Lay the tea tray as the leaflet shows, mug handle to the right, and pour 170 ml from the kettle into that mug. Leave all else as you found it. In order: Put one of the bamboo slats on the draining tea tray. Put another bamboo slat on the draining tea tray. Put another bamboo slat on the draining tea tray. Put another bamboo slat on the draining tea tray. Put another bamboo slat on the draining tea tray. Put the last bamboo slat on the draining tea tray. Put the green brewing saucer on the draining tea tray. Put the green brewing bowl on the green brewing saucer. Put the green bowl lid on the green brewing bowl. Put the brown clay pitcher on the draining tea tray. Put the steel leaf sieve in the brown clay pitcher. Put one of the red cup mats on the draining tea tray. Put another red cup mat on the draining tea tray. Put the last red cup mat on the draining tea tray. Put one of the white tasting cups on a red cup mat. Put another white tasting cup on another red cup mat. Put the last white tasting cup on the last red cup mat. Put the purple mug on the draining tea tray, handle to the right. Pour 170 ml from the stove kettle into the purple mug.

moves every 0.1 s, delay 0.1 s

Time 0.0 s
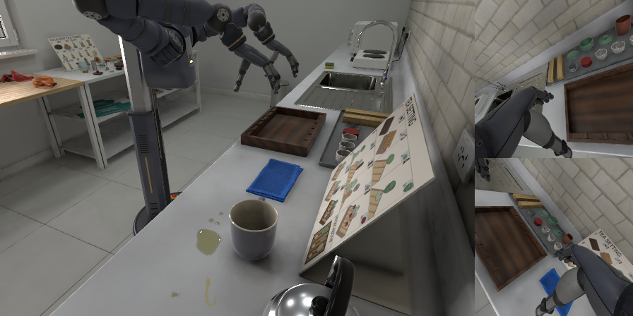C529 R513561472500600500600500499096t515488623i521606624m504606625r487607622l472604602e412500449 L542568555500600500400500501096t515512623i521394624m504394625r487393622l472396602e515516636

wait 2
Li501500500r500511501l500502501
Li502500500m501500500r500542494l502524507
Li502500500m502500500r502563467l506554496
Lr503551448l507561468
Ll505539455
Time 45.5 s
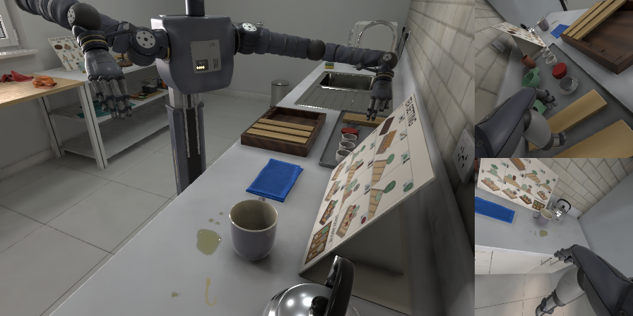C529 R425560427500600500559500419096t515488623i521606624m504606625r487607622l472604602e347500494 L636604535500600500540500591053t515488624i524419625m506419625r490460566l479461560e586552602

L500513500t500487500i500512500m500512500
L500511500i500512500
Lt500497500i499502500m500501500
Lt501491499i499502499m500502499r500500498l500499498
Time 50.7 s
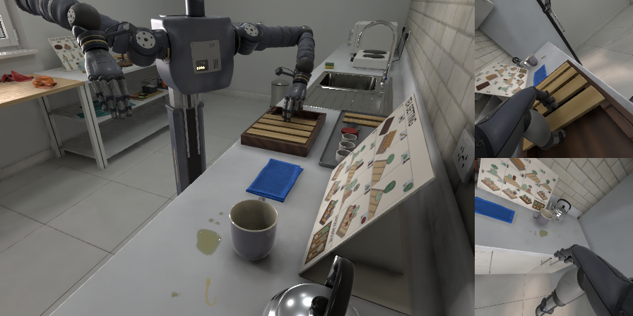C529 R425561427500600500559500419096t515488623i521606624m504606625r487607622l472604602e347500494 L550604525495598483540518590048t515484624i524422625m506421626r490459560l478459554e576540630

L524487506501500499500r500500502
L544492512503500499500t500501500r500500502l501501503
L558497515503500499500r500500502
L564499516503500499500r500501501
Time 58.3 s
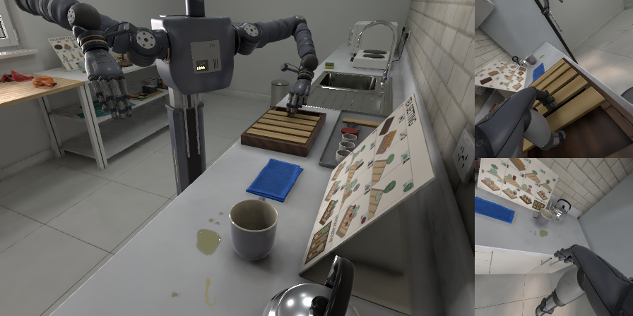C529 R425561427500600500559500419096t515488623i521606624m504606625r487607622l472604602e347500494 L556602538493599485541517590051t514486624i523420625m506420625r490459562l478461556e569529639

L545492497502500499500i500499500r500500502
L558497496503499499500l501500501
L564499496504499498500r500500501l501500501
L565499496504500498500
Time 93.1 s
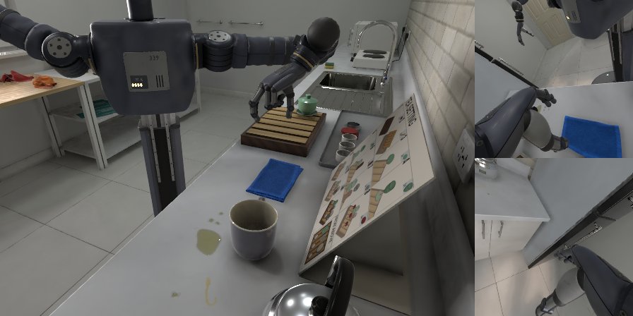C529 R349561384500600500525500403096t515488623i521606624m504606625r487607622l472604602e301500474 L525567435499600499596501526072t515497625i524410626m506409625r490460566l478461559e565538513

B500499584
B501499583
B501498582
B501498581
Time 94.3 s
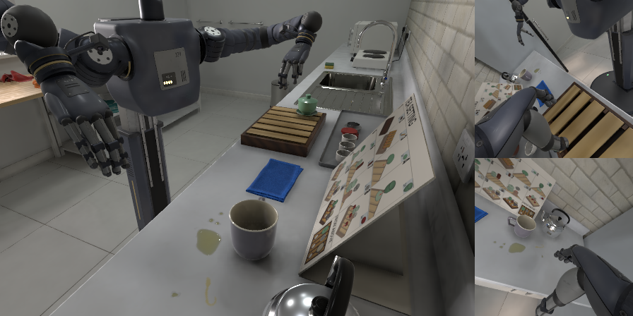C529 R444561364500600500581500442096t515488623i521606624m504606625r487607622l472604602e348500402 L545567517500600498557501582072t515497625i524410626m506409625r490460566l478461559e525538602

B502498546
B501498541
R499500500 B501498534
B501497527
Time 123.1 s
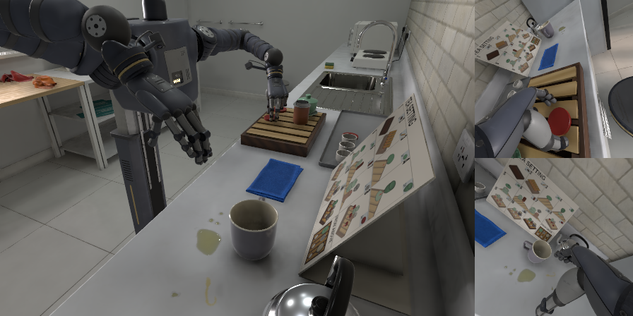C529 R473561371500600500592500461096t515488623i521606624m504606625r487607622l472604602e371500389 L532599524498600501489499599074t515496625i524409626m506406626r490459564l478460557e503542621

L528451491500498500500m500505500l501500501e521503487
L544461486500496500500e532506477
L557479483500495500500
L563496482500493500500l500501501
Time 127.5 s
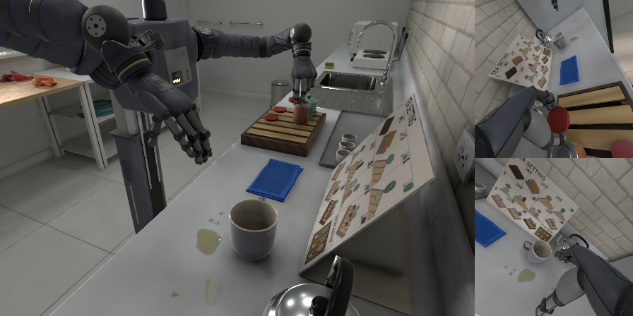C529 R473561371500600500592500461096t515488623i521606624m504606625r487607622l472604602e371500389 L547576500501600500500500600052t515488625i524422625m506421626r490457556l478458551e528548597

L443525497500511501500
L458539498500507502500
L475546499
L488538499
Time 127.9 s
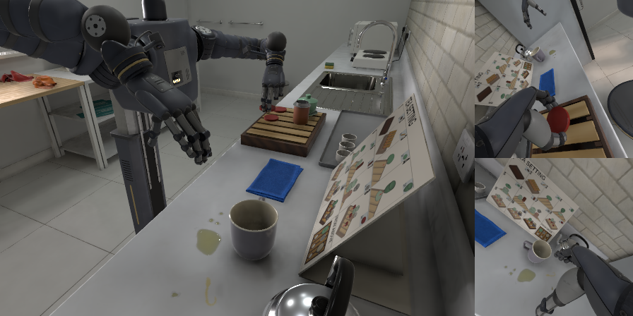C529 R473561371500600500592500461096t515488623i521606624m504606625r487607622l472604602e371500389 L524586499500600500515500599052t515488625i524422625m506421626r490457556l478458551e525552600

L496525499499500500500
L499512500
hold
hold
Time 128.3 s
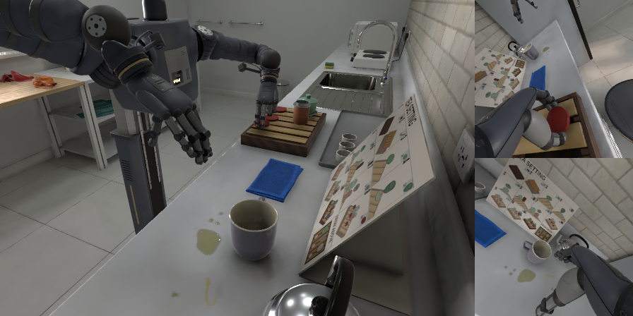C529 R473561371500600500592500461096t515488623i521606624m504606625r487607622l472604602e371500389 L520598498500600500515500599052t515488625i524422625m506421626r490457556l478458551e523557601

hold
L501503500
L501507500
L500509500500500499500
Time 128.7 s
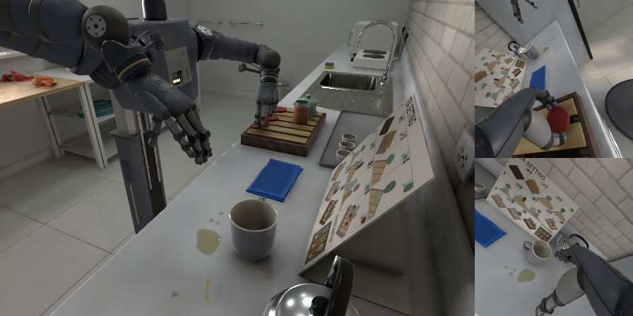C529 R473561371500600500592500461096t515488623i521606624m504606625r487607622l472604602e371500389 L521598498500600500515500599052t515488625i524422625m506421626r490457556l478458551e523557601

L500508500t501490499i499504500m500505499
L499506500t500497500i500501500m500502500
L500504500t500501500i500499500m500499500
Lt500502500i500498500m500498500
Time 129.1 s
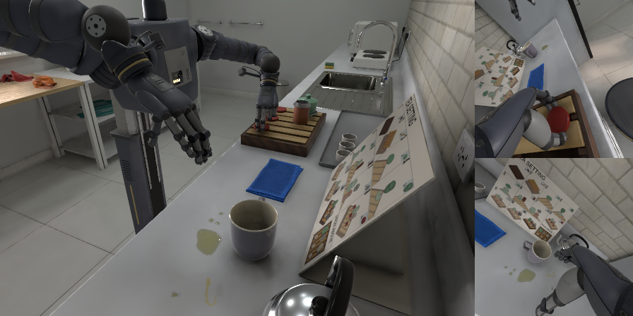C529 R473561371500600500592500461096t515488623i521606624m504606625r487607622l472604602e371500389 L521602498501600500515500599052t515489624i524421625m506421626r490457556l478458551e523558601

Lt500503500i500497500m500497500
Lt500504500i500496500m500495500
Lt500507500i500491500m500490500r500502504l501502503
Lt500504500r500501503l500501503
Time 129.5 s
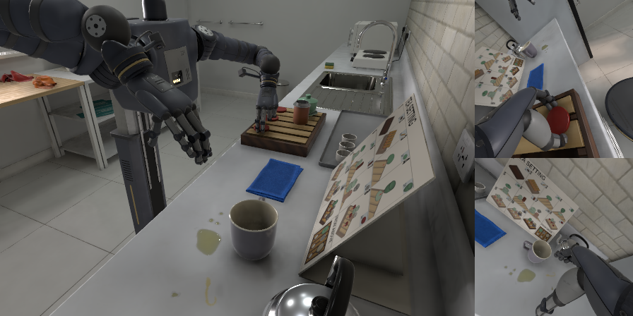C529 R473561371500600500592500461096t515488623i521606624m504606625r487607622l472604602e371500389 L521602498501600500515500599059t515492625i524418625m506418626r490457556l478458551e523558601

Lm500495500r500502507l501502505
L500499500r500501504l500501503
L500493499m500501500r500500504e502495501
L503487497t500496500i500504500m500504500r500501504l501501504e505493497
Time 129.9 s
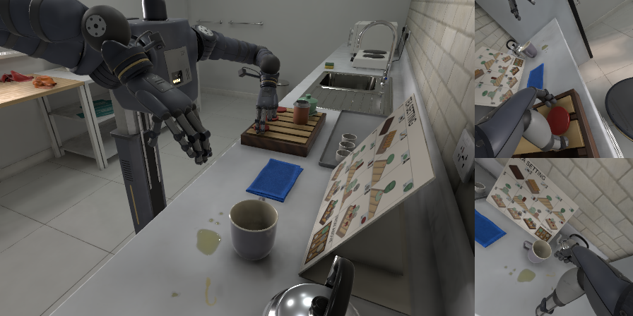C529 R473561371500600500592500461096t515488623i521606624m504606625r487607622l472604602e371500389 L521602498501600500515500599071t515496625i524411625m506410626r490459562l478460556e523558601

L517487488500498500500i500502500m500502499l501500503
L532491477500496501500t500492500i500504500m500503499r500501500l501500500
L544495468500495500500t499500500i500501500m500501500r500500501l500500501
L549498464500494500500t500496500i500504500m500504500r500500499l501500500
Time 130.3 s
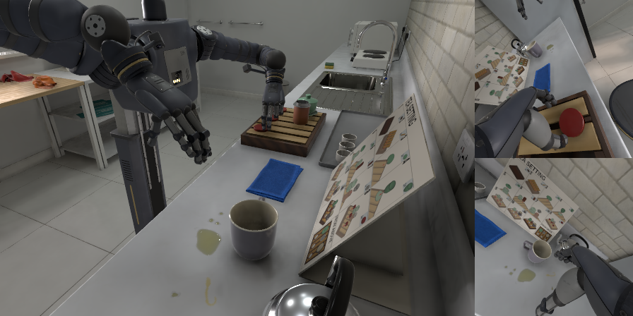C529 R473560371500600500592500461096t515488623i521606624m504606625r487607622l472604602e371500389 L528597493500600499512501599063t515492625i524413625m506413625r490460565l479461559e527557596

L550498463500494500500t500502500i500501500m500501500r500500501l500500501
L550498464500494500500t500501500
L550498464500493499500i500499500e516498458
L551499463500493499500i500499500e514495457
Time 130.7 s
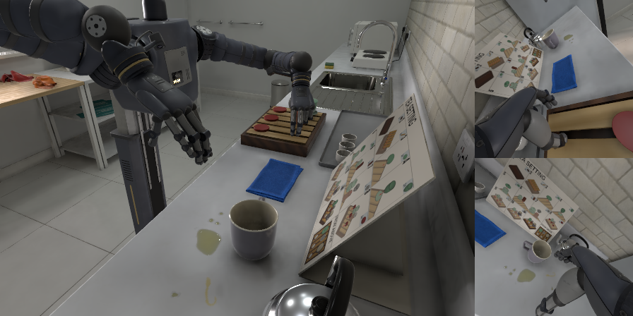C529 R473561371500600500592500461096t515488623i521606624m504606625r487607622l472604602e371500389 L550596478499600500504500600061t515491625i524416625m506415625r490460566l479461559e536560578

L551499463500494499500
L550500464500494499500
L546502467500494499500
L539504472500495499500
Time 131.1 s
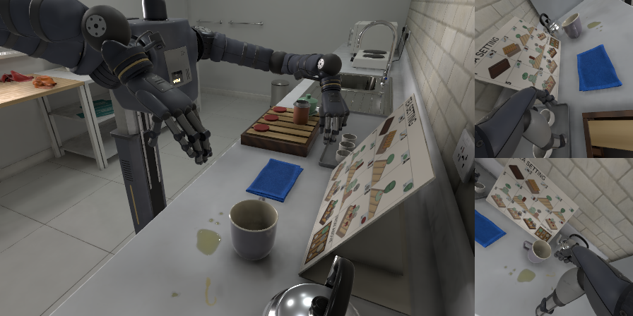C529 R473561371500600500592500461096t515488623i521606624m504606625r487607622l472604602e371500389 L572596462499600500494500600062t515492625i524415625m506415625r490460566l479461559e541558558

L525510483
L512513493
L504510499499499499500
hold
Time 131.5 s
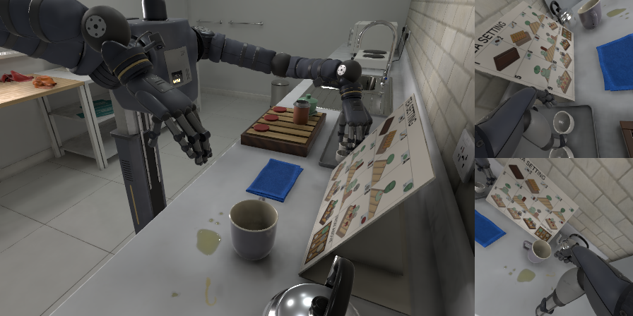C529 R473561371500600500592500461096t515488623i521606624m504606625r487607622l472604602e371500389 L583599454499600501490499599062t515492625i524415625m506415625r490460566l479461559e542558544

hold
hold
L499504500
L498509500
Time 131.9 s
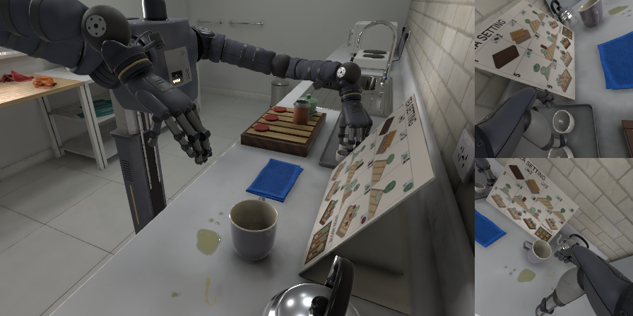C529 R473561371500600500592500461096t515488623i521606624m504606625r487607622l472604602e371500389 L584600454500600500489500599062t515492625i524415625m506415625r490460566l479461559e542559545

L498513501
L499515501t500497500i500504500m500504500
L500513500t500489500i500512500m500512500
L500509500t500489500
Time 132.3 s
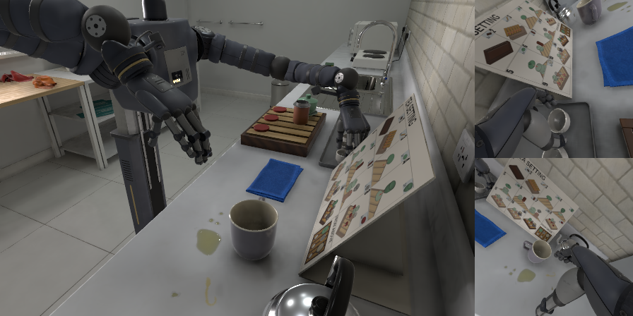C529 R473561371500600500592500461096t515488623i521606624m504606625r487607622l472604602e371500389 L583605454500600500489500599061t515491625i524416625m506415625r490460566l479461559e541561545

L500505500t500497500i500501500m500501500
Lt500494499i499502500m500502500r500500498l500500498
Lt501489498i499504499m500504499r500500497l501500497
Lt501489498i499506499m500506499
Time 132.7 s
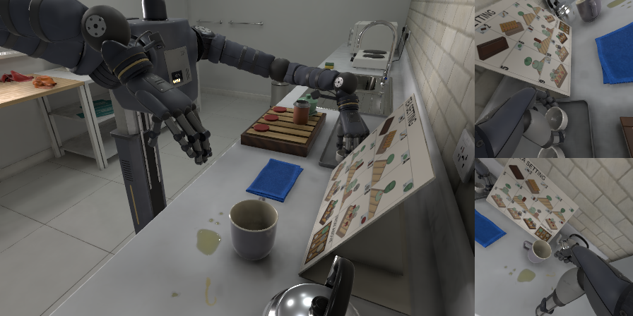C529 R473561371500600500592500461096t515488623i521606624m504606625r487607622l472604602e371500389 L583608454500600500489500599045t515483625i524423625m506422625r490460565l479461559e541563545

Lt500489498i500506499m500507498r500500497l501499497
Li500506499r500500497
L500498500m500507499l500500498
L500491500r500500497l500500498
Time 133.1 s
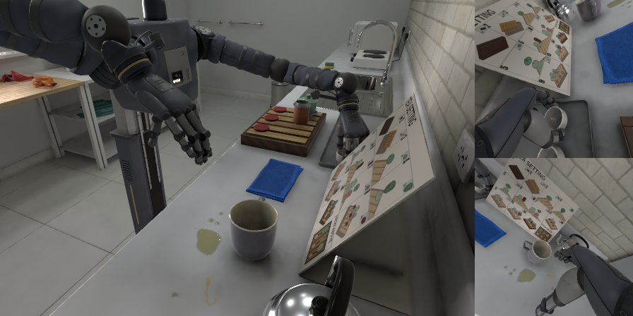C529 R473561371500600500592500461096t515488623i521606624m504606625r487607622l472604602e371500389 L583608454500600500489500599042t515481624i524425625m506424625r490460561l479460555e541563545

L498483502e504489504
L489472509500501500500r500499497l500499498
L477465517500502500500
L463472527500504500500
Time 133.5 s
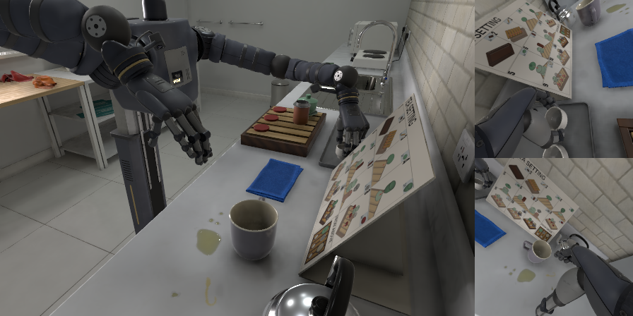C529 R473561371500600500592500461096t515488623i521606624m504606625r487607622l472604602e371500389 L581601455500600500490500599042t515482624i524425625m506424625r490460558l479460553e542559548

L453484535500506500500r500499499l500499499
L448491539500507501500
L447493539500507501500e490497548
L447493539501507501500t501489498r499499499
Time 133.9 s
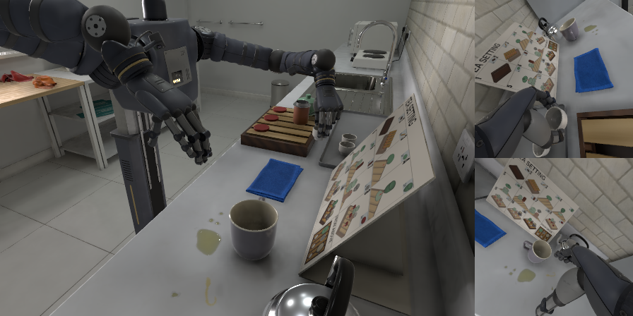C529 R473561371500600500592500461096t515488623i521606624m504606625r487607622l472604602e371500389 L562592469501600499497501600042t515482624i524425625m507424625r490459557l478459551e540558567

L447493539501507501500
L447493539500507501500
L447493538500507502500
L451495536501506502500
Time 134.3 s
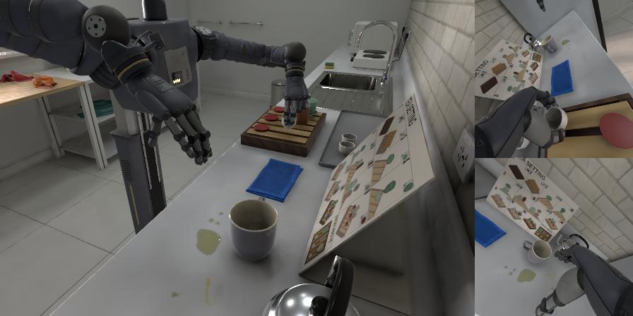C529 R473561371500600500592500461096t515488623i521606624m504606625r487607622l472604602e371500389 L539589485501600500508500600042t515482624i524425625m507424625r490458556l478459551e533556587

L457499532501505501500
L472507520500504501500
L488512508
L497510502
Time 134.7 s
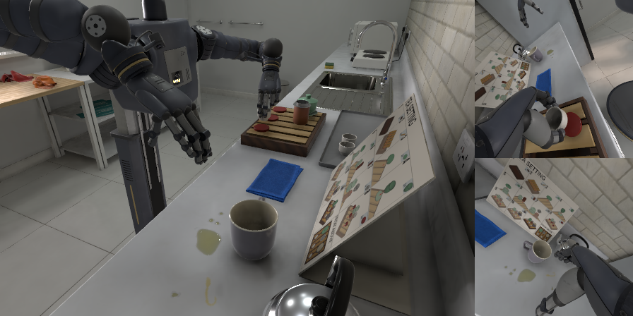C529 R473560371500600500592500461096t515488623i521606624m504606625r487607622l472604602e371500389 L521589498500600500515500599042t515482624i524425625m507424625r490458556l478459551e525554600

hold
hold
hold
L499503501499500499500
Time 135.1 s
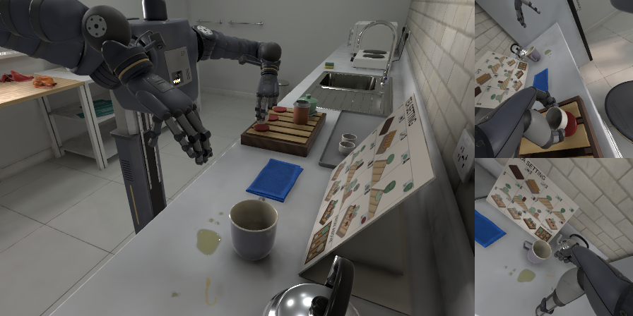C529 R473561371500600500592500461096t515488623i521606624m504606625r487607622l472604602e371500389 L520591499499600500515500599042t515482624i524425625m507424625r490458556l478459551e524555601

L499507502498500498500
L499509502
L500509501t501492499i499504500m500505499r500499500
L500507500t500497500i500501500m500502500
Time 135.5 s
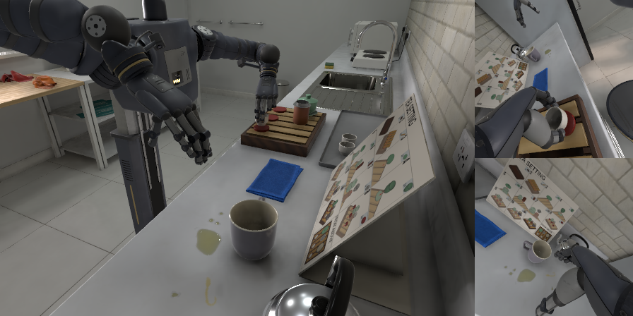C529 R473561371500600500592500461096t515488623i521606624m504606625r487607622l472604602e371500389 L520594499501600498515502599042t515482624i524425625m507424625r490458556l478459551e523555602

L500504499t500501500i500499500m500499500r500501500
Lt500502500i500498500m500498500r500501500
L500501500t500503500i500497500m500496500
Lt500504500i500496500m500496500
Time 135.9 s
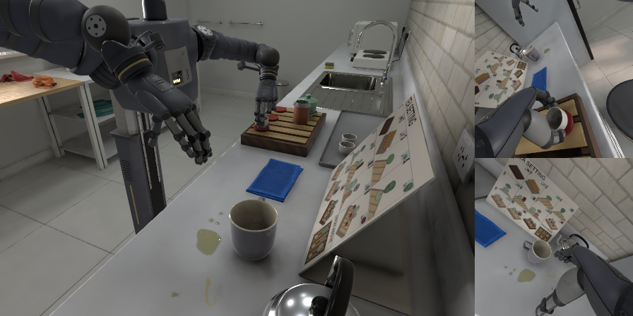C529 R473561371500600500592500461096t515488623i521606624m504606625r487607622l472604602e371500389 L520596499501600498515502599045t515484624i524424625m507423626r490458556l478459551e523556602

Lt500507500i500492500m500493500r500501504l500501501
Ll501502505
Lt500504500i500495500r500501507l500501504
Ll500501503
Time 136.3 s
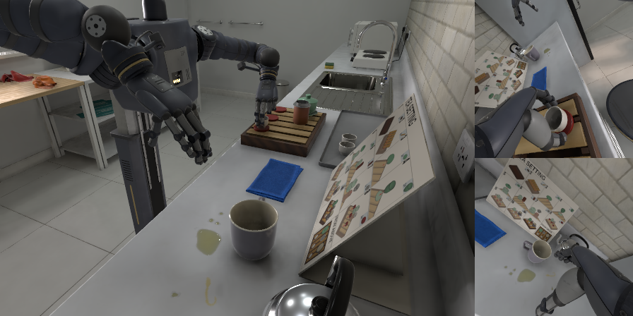C529 R473561371500600500592500461096t515488623i521606624m504606625r487607622l472604602e371500389 L520596499501600498515502599058t515490624i524417625m507416626r490459559l478460553e523556602

L500498500r500500504l500500502
L500492500r500500502e502492501
L502484499r500500502l501500502e504491498
L514476494500498500500
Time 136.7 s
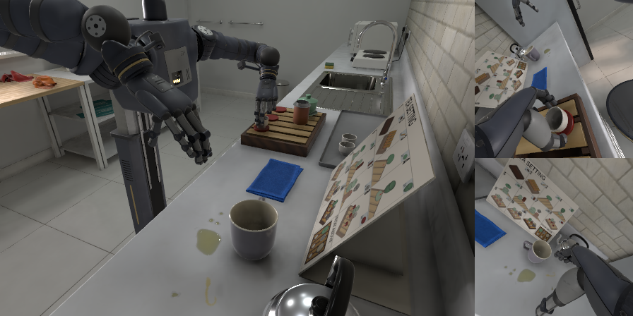C529 R473561371500600500592500461096t515488623i521606624m504606625r487607622l472604602e371500389 L520595499501600498515502599061t515491624i524415625m507415626r490460565l478460557e523555602

L528473488500497500500l500500502
L544485481500496500500
L555501476500494500500l500500501
L559509475501493500500
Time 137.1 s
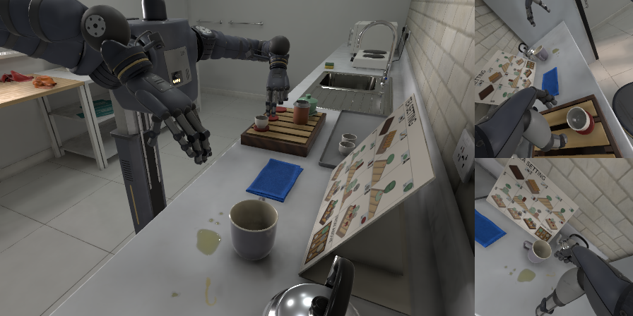C529 R473560371500600500592500461096t515488623i521606624m504606625r487607622l472604602e371500389 L532585494501600498512502599062t515491624i524415625m507415626r490460566l478461559e528553596

L560510475501494500500
L559510475500494500500e515503467
L559511475500493500500
L560511475501493499500
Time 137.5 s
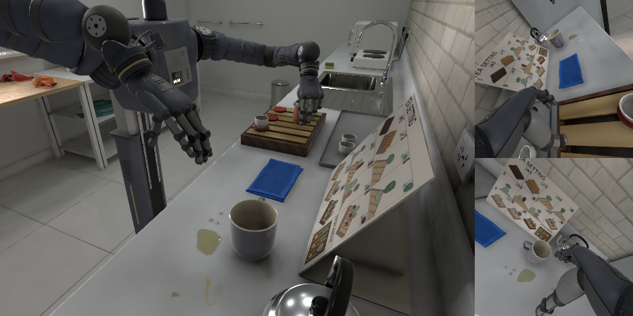C529 R473560371500600500592500461096t515488623i521606624m504606625r487607622l472604602e371500389 L557589484500600499502501600062t515491624i524415625m507415626r490460566l478461559e536556582

L559511475501493499500
L555512477500493499500
L547514480500494499500
L529516488
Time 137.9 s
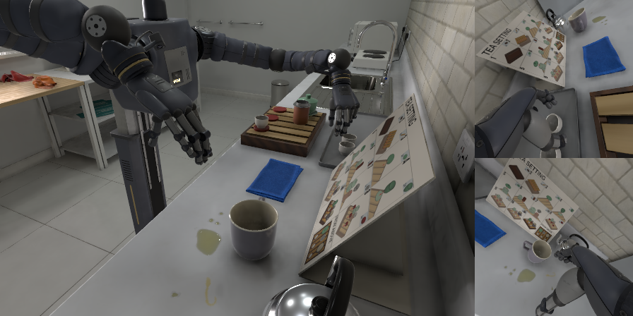C529 R473561371500600500592500461096t515488623i521606624m504606625r487607622l472604602e371500389 L583594473499600500492500600062t515491624i524415625m507415626r490460566l478461559e541557563

L513516495
L504510500
L501504501
hold
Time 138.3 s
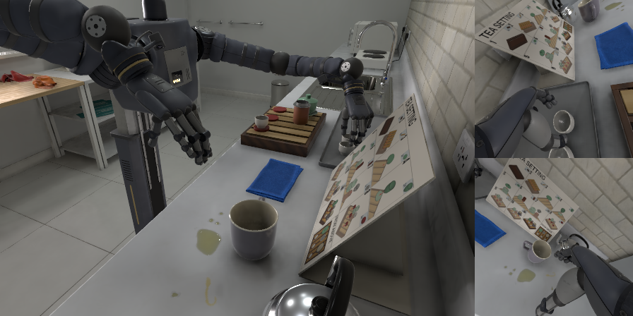C529 R473561371500600500592500461096t515488623i521606624m504606625r487607622l472604602e371500389 L591600470499600500489500599062t515491624i524415625m507415626r490460566l478461559e542558555

hold
L499504500
L498508500
L498513500
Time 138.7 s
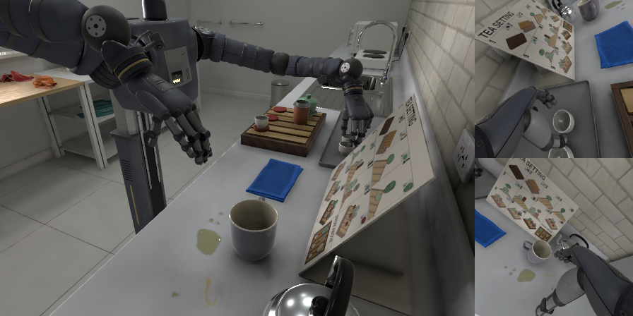C529 R473561371500600500592500461096t515488623i521606624m504606625r487607622l472604602e371500389 L591601470500600500489500599062t515491624i524415625m507415626r490460566l478461559e541559555

L499515500t500495500i500504500m500504500e499504501
L500514500t500488500i500512500m500512500
L500509500t500495500i500502500m500502499r500500499
Li500502500m500502500r500500501
